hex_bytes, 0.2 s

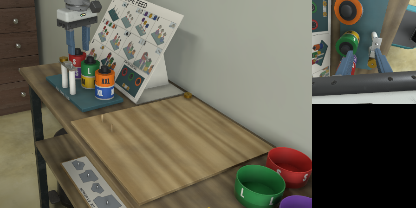R -206 346 1022, 0 100 5, -63 4 -78, 43. Camera 1319, 3 45 89, 100 -7 0

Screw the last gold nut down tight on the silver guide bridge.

9917887FD8407DD6309BB
